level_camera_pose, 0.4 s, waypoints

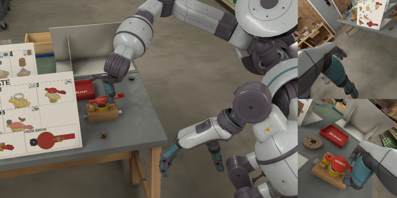R -168 850 1287, 0 100 0, -27 0 96, 7, tips 24 38 133, 27 75 135, 9 55 79. L 119 660 676, 0 100 0, 100 0 1, 119, tips 21 14 152, 30 -130 154, 6 -130 154. Base. Camera 925, 0 55 83, 100 0 0
R458712572500600500473500596007t500500500i500500500m500500500 L530665419500600500600500501119t500500500i500500500m500500500 B500500500

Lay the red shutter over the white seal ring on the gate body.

R458714572500600500473500596000t501510496i502490495
